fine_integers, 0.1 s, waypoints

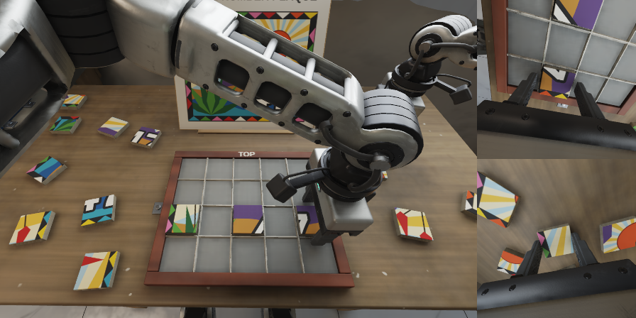R 469 -331 19, -1 0 -100, -97 26 1, 51. L 256 -133 32, -1 1 -100, 100 -2 -1, 66. Base. Head -1 53. Camera 114 -1 387, 61 -1 -80, -2 -100 0
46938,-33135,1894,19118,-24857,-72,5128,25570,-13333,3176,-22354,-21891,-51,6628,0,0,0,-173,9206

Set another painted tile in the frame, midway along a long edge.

46937,-33144,2743,19171,-24932,29,4622,25610,-13285,4028,-22371,-21904,-49,6629,-19,0,0,-160,9155
